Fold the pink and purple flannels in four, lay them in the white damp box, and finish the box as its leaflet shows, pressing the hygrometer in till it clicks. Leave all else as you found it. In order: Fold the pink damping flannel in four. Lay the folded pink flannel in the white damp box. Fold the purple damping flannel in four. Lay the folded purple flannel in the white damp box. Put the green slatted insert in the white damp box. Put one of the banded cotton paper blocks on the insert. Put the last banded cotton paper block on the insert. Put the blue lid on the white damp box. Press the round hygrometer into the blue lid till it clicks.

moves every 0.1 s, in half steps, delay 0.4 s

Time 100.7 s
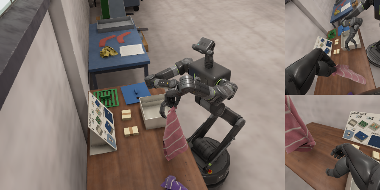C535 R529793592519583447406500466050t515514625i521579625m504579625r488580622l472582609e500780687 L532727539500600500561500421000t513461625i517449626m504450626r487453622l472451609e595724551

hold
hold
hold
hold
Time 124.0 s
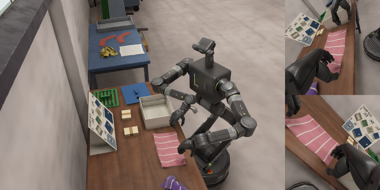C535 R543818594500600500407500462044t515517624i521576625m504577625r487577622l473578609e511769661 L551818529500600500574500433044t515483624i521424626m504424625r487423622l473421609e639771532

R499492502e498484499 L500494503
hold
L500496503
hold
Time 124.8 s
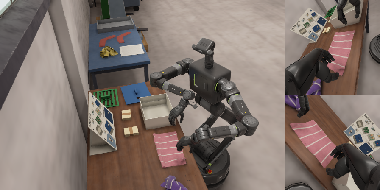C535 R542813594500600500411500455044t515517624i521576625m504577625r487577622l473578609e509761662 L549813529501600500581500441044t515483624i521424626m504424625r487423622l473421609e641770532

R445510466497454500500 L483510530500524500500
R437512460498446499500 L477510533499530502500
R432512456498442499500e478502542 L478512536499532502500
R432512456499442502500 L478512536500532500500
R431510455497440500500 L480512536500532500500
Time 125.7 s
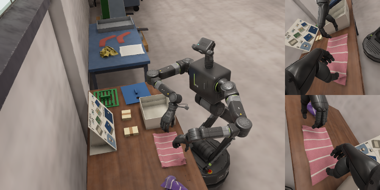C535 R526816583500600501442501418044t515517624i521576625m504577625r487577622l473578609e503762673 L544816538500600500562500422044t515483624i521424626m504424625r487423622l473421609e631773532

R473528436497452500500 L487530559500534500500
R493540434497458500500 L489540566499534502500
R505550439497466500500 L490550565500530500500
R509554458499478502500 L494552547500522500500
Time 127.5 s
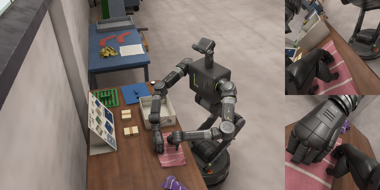C535 R510837556500600500515500401043t515518624i521575625m504576625r487575622l473577609e517779656 L536837560500600500515500401041t515482624i521425626m504425625r487425622l473422609e611783538

Rt500504500i500495500m500496500r500494500l500495500 Lt500495500i500507500m500505500r500506500l500504500
Rt500504500i500495500m500496500r500494500l500495500 Lt500495500i500507500m500505500r500506500l500505500
Rt500504500i500495500m500496500r500494499l500495500 Lt500494499i500507499m500505500r500506500l500505500
Rt500505500i500495500m500496500r500494499l500495500 Lt500494500i500508499m500505500r500506500l500505500
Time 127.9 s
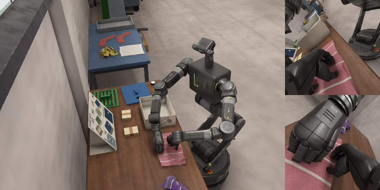C535 R510837556500600500515500401035t515521624i521570625m504571625r487568622l473573609e517779656 L536837560500600500515500401032t515477625i521430626m504430625r487432622l473427609e611783538

R502502501t500505500i500495500m500495500r500494500l500495500 Lt500495500i500507500m500505500r500506500l500505500
Rt500505500i500495500m500495500l500495500 Lt500496500m500505500r500506499l500506500
Rt500505500i500494500m500495500r500495500l500495500 Lt500494500i500506500m500505500r500506499l500506500
Rt500506500i500494500m500495500r500494500l500495500 Lt500494500i500507499m500505500r500506500l500506500
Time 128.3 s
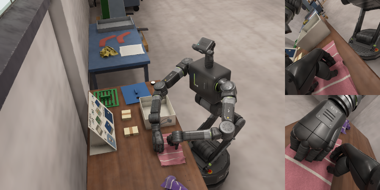C535 R510837556500600500515500401025t515524624i521564625m504565625r487560622l473566609e517779656 L535837560500600500515500401018t515471624i521439626m504437625r487440622l473433609e611783538

Rt500506500i500494500m500495500r500494500l500494500 Lt500494500i500508499m500505500r500505500l500506500
Rt500506500i500493500m500495500r500495500l500494500 Lt500492499i500508498m500505500r501505500l500506500
Rt500506500i500493499m500495500l500494500 Lt500496499m500505500l500506500
Rt500507500i500492498m500495500l500494500 Li500503499m500506500l500506500
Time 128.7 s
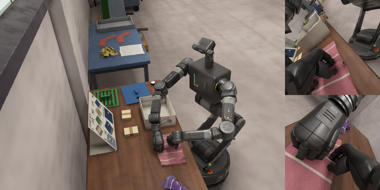C535 R510837556500600500515500401015t515529624i521558626m504559625r487553622l472559609e518779656 L535837560500600500515500401007t515467625i521445626m504444625r487447621l472440610e611783538

Rt500503499m500495500 Lt500491498i500504499m500502499r500502499
Rm500495500 Lt501482495i499508497m501502498
R500502503t501509498i499497499m500499499 Lt502475491i498512495m501504497
Rt502517496i498494498m500498498 L500500500t503472490i498513495
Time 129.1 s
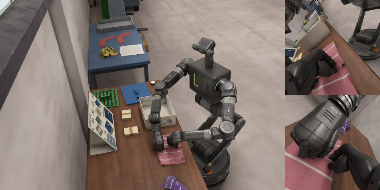C535 R510837556500600499515499401006t515533625i522553627m504554625r487548622l472553610e518779656 L536837560500600500515500401003t515466626i521449626m504448626r487451622l472447610e611783538

Rt503524492i498490496m501497497
R499498504t503526491i498488495m501495497 L500498503
R500488503 L502486501t503474490
R500474503e493480502 L502472501m500506497
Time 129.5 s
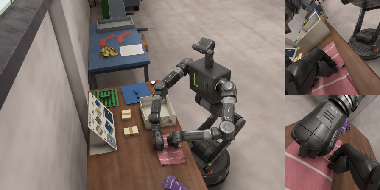C535 R510837556500600500515500401002t514533625i522550626m504550625r487548622l472549610e517779656 L536837560500600500515500401001t514466626i520451625m504449625r487451622l472451610e611783538

R500456503 L500456503
R499444504 L502444504
R502440504 L502440504e498472493
R502442504 L502442504
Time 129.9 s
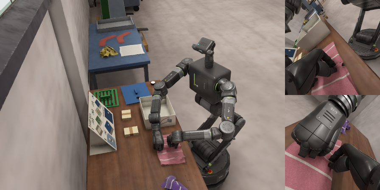C535 R510836556500600500515500401000t514536625i519551626m504552625r487548622l472549609e517778656 L535836560500600500515500401000t514464626i520449626m504449625r487451622l472451610e612782537

R500450503 L500452503
R500462503 L502462501
R500476503 L502478501
hold
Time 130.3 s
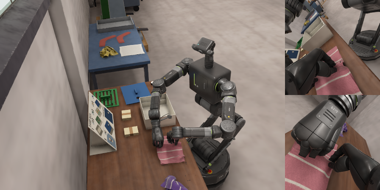C535 R510825556500600500515500401000t514536625i519551626m504552625r487548622l472549609e514772657 L535825560500600500515500401000t514464625i520449626m504449625r487451622l472451610e612777536

L502496504
hold
hold
hold
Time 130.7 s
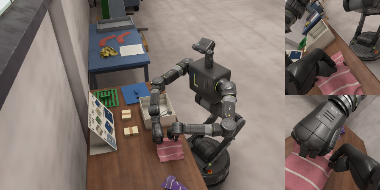C535 R510819556500600500515500401000t514536625i519551626m504552625r487548622l472549609e514769657 L535819560500600500515500401000t514464625i520449626m504449625r487451622l472451610e612776536

R500474503 L502474501
R500446503 L500446503
R500414503 L500416503
R502400504e501444496 L502400504e490458497
R502388504e506434492 L502390504e487450497
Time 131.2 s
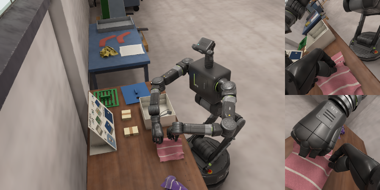C535 R510819556500600500515500401000t514536625i519551626m504552625r487548622l472549609e514769657 L536819560500600500515500401000t514464625i520449626m504449625r487451622l472451610e612776536

R500390506e510428495 L500390506
R500400516e503434505 L499400517
R496414533 L496414533
R491436560 L491438560
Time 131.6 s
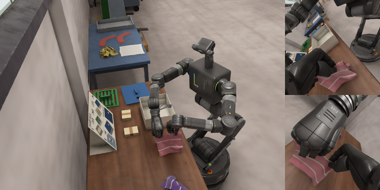C535 R510802556500600500515500401000t514536625i519551626m504552625r487548622l472549609e513762657 L535802560500600500515500401000t514464625i520449626m504449625r487451622l472451610e610770535

R486456585 L489456585
R485472602500498500500 L486472603
R484478609 L485478608500498500500e463486516
R485480611 L485480608e460484519
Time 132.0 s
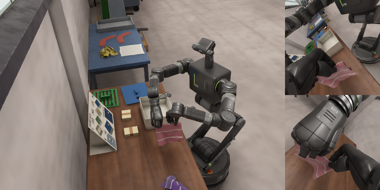C535 R509782562500600500515500401000t514536625i519551626m504552625r487548622l472549609e510747662 L535782566500600500515500401000t514464625i520449626m504449625r487451622l472451610e605760536

R487480609 L487480609500498500500e454484524
R485482611 L487482609e451482527
R484482609 L485480611
R483480611500498500500 L485480611
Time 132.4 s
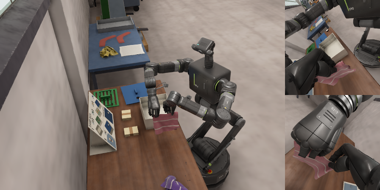C535 R505777583500600499515499401000t514536625i519551626m504552625r487547622l472549609e500746683 L531777587500600500515500401000t514464625i520449626m504449625r487451622l472451610e598757539

R484480609 L485480611
R484482609 L485482608500498500500
R485482605 L486482603
R488484586 L490484586e460474542
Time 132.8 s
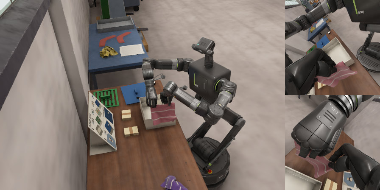C535 R502773604499600499516499401000t514536625i519551626m504552625r487547622l472549609e496746703 L528773609500600499516499401000t514464625i520449626m504449625r487451622l472451610e587753546

R491488563503498500500 L494488563e469482534
R496492536 L497492534e485488518
R498498514 L500496513e494498508
L502496501
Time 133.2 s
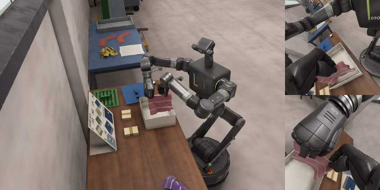C535 R499770623499600499516499401000t514536625i519551626m504552625r487547622l472549609e496748718 L525770627501600499516499401000t514464625i520449626m504449625r487451622l472451610e578750553

hold
R503500500
hold
hold
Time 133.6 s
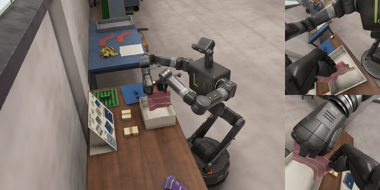C535 R498769630500600500517500401000t514536625i519552626m504552625r487547622l472549609e497748725 L524769634500600499516499401000t514464625i520449626m504449625r487451622l472451610e574747558

hold
hold
hold
hold
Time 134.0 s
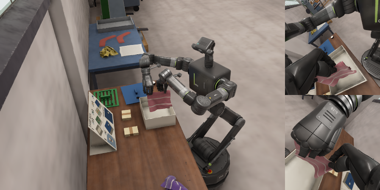C535 R498769630500600500517500401000t514536625i519552626m504552625r487547622l472549609e497748725 L524769634500600499516499401000t514464625i520449626m504449625r487451622l472451610e574747558

hold
hold
hold
hold
